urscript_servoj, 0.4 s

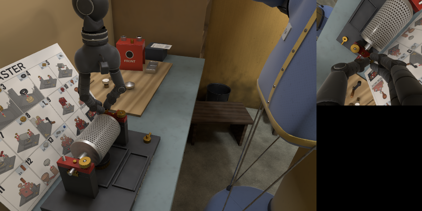R joints 108 4 -99 100 -79 16 155, 656 182 952, 0 -1 -100, 86 52 0, 0, tips 0 -9 173, 15 11 177, -15 13 177. Torso joints 606. Camera 420 673 1293, 13 -83 -55, -98 -18 3
servoj([1.8802, 0.0712, -1.7350, 1.7429, -1.3871, 0.2728, 2.7001])
rq_move(255)
set_thumb([0.000, -0.009, 0.173])
set_index([0.015, 0.011, 0.177])
set_middle([-0.015, 0.013, 0.177])
set_torso([0.606])

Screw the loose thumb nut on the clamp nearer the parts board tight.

servoj([1.9614, 0.0594, -1.8165, 1.7571, -1.2879, 0.3385, 2.4218])
rq_move(226)
set_thumb([0.000, -0.022, 0.176])
set_index([0.015, 0.021, 0.178])
set_middle([-0.015, 0.021, 0.178])
set_torso([0.605])
